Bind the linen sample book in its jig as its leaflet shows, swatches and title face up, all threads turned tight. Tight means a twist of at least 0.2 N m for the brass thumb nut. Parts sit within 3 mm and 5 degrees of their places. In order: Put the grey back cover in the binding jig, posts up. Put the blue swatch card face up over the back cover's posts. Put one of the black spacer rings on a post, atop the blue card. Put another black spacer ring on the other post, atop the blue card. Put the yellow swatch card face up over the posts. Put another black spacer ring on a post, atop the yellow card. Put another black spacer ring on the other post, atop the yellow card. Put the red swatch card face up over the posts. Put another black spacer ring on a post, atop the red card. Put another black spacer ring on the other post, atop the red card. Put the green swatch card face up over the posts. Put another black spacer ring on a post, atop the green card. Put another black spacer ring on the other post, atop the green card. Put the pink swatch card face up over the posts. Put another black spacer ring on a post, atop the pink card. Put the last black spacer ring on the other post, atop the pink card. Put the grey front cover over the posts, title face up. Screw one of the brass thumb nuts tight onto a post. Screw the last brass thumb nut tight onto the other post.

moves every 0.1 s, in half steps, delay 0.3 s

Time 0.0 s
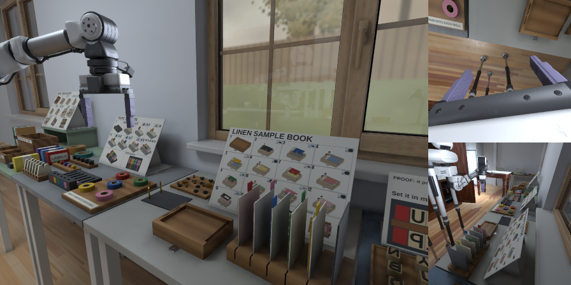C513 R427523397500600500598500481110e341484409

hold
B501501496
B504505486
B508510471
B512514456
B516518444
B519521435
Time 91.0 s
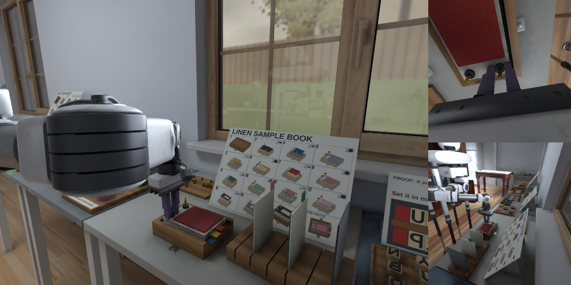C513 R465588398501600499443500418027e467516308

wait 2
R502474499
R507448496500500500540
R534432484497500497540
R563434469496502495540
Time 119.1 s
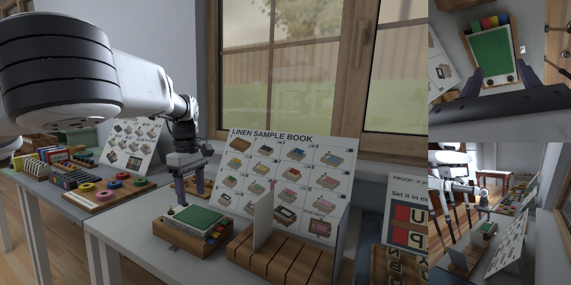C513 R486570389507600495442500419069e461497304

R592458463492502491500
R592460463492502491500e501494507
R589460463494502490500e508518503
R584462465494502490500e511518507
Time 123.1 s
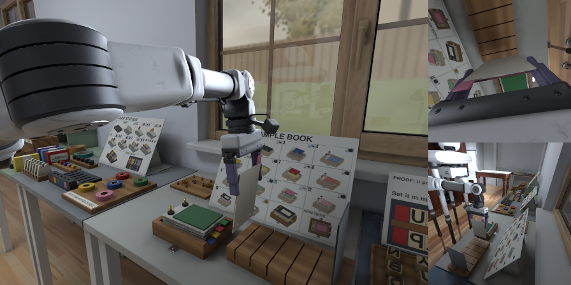C513 R511557380506600496440500420099e462500303

R400488552523496533500
R399494555518498527500
R405506555513498518500
R430532544509498511500
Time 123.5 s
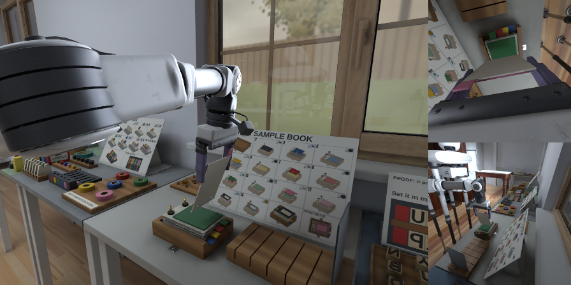C513 R490553390483598512443500418099e462506301

R464558526
R498564501
R520558486
R531550478
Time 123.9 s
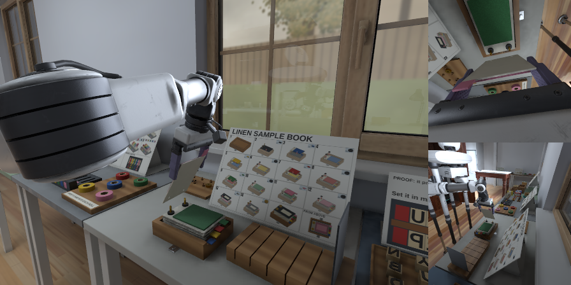C513 R476559399475595518444500417099e463511302

R533548477
R530550480
R524552485
R516552488
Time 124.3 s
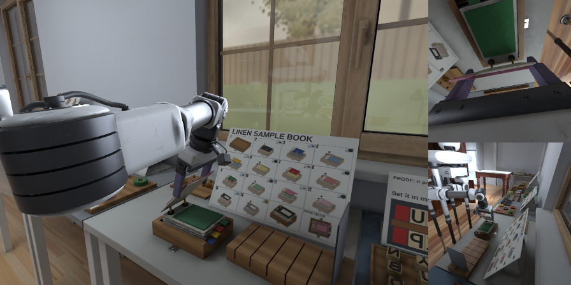C513 R482571395474595518444500417100e463518300

R512548492497500497500
R505530496
hold
hold
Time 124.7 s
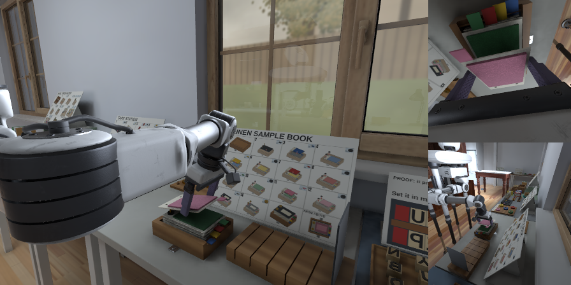C513 R485580393474595518443500418100e462523299

R500500500
R503500500
R509502495
R516502491500502500500
R516502488
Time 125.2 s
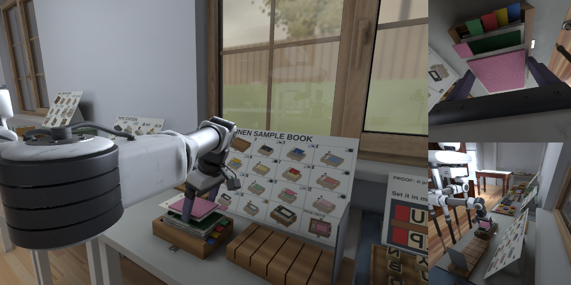C513 R485582393475595517444500417099e463523299

R512504492
R505506496
R502508499
R500512500499500498500
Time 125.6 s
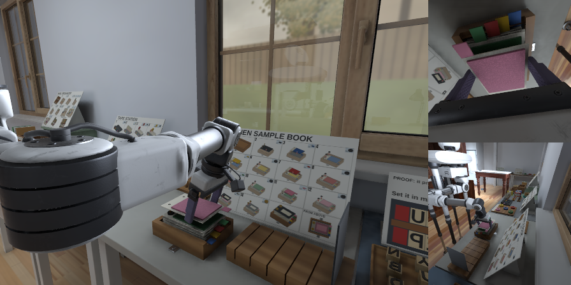C513 R488582391475595518443500418099e462524299

R500516500497500497510
R498514501497500497507
R498510501
hold
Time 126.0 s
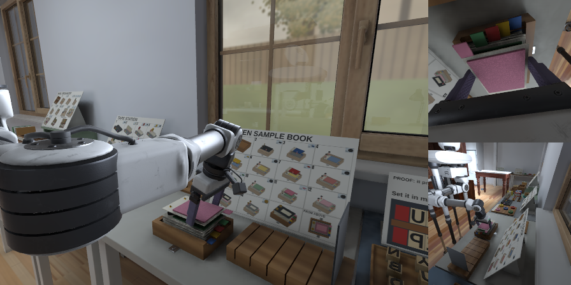C513 R488584391476596517443500418100e462524299

R500502500
hold
hold
hold
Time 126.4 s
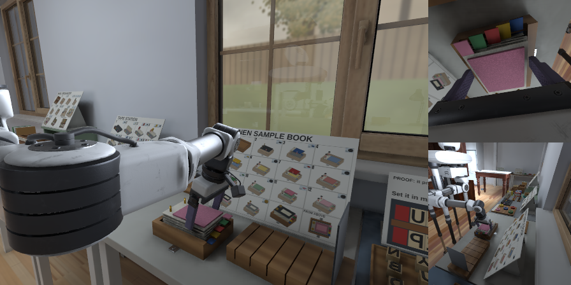C513 R488586391476596516443500418106e463525299

hold
R500474503
R498452513499502498460
R494456548495506497460
R488478584490512495460
R483494607486516493500
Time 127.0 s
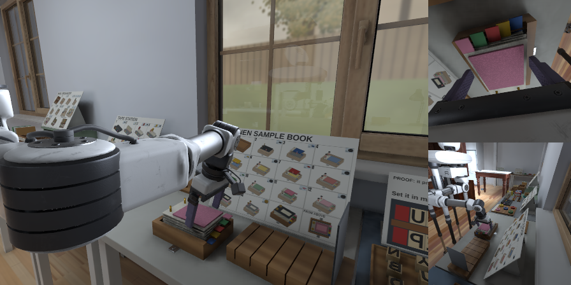C513 R488580393477596516442500419106e463522300

R482498611486518493500
R482498611486518493460
R482500611488516492460
R482502611487516490460
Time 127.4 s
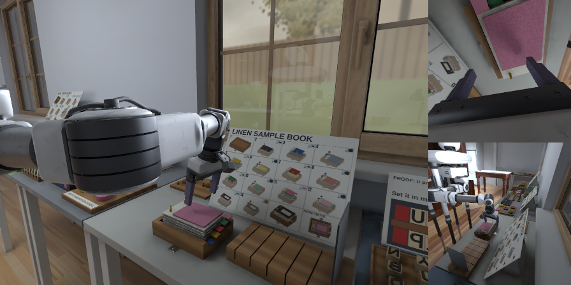C513 R484578414483598509433495426075e471516318

R482504611488518492461
R482508611488518492500
R482516611489516491500
R482522611488516489500
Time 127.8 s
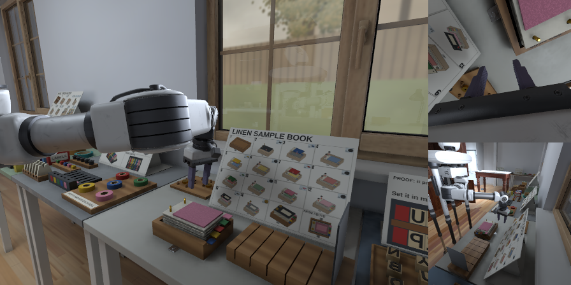C513 R481578434488599501425492434035e476512343

R483526609488518489500
R485528608491518489500
R483528607491516489500
R484526604491516489500
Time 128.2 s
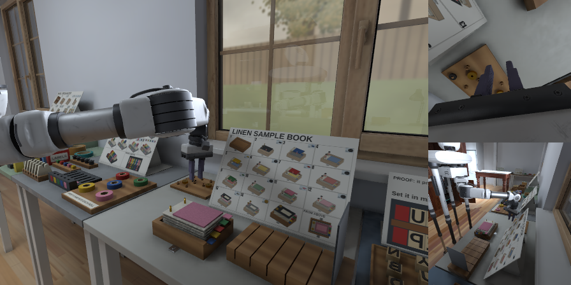C513 R477583460496600493416492446026e474513370

R484526601489516491500
R488522581492512491500
R491516560495508494500
R498510531
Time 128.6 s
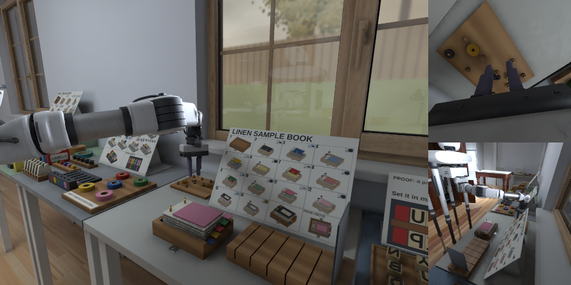C513 R474588478500599486411494455026e463517397

R499504511499502498500
hold
hold
R503514497490502501500
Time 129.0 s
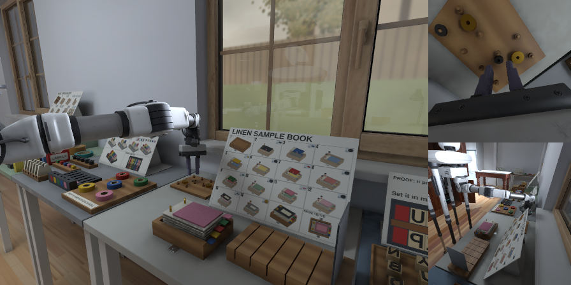C513 R472590486503599483409495459026e455520407

R503528497481506503500
R500532497484504503500
R500524494
R502514493
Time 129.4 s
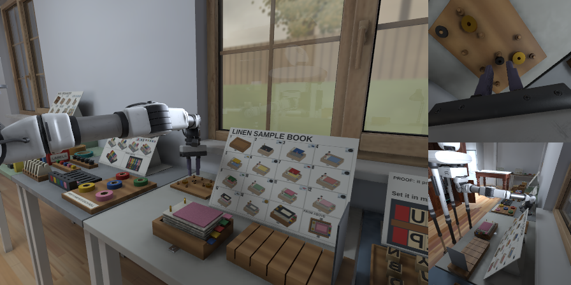C513 R473592486502597477408492461026e451523412

R502510496
R500506500
hold
R500500500500500500489
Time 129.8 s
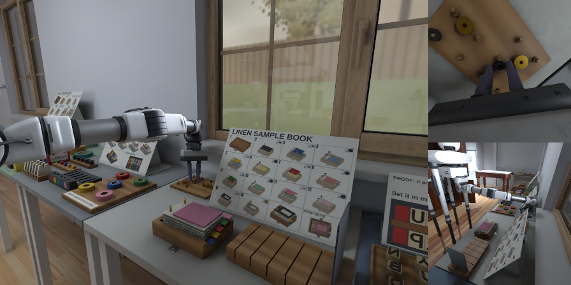C513 R473596485501597474408491462026e450525413

hold
hold
R500502500
hold
hold
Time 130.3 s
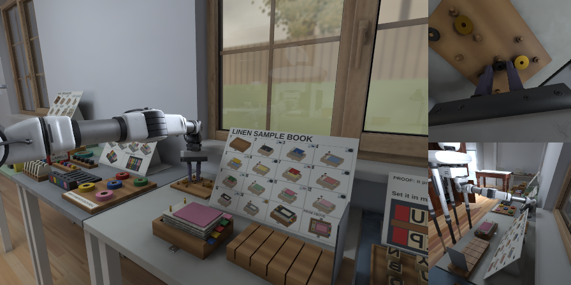C513 R473596485501597474408491462019e450526413

R500500500
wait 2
R501476492
R500456479501496502500
R503452445507490508500
R503464411509484513500
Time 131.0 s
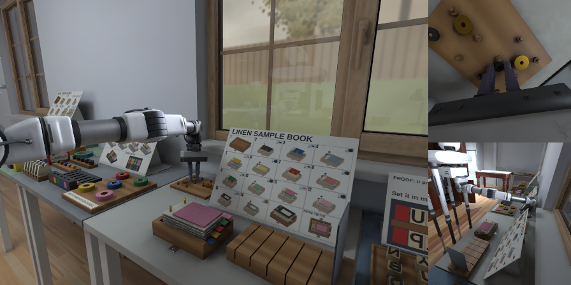C513 R473596485501597474408491462018e451525413

R506472390509480516500
R502474385509480516500
R502476385509480516500
R502476385510478515500
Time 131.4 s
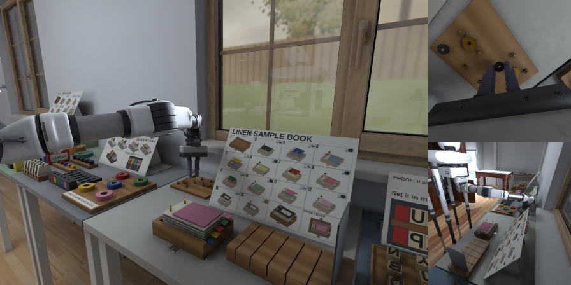C513 R473587469497598480413487452018e466516391

R505478385512478516500
R505480385512478516500
R505482385510478515500
R505484385510478515500
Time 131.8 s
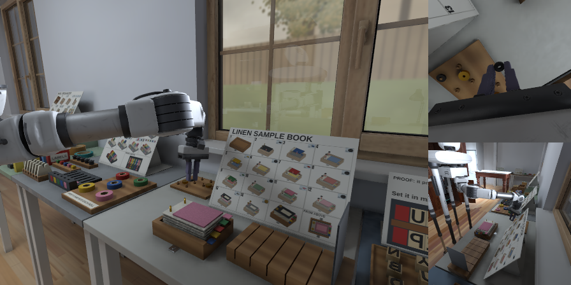C513 R474583449491598485422484440018e475513364

R504484388510478515500
R504486394510480512500
R503490411509482511500
R501494433507486508500
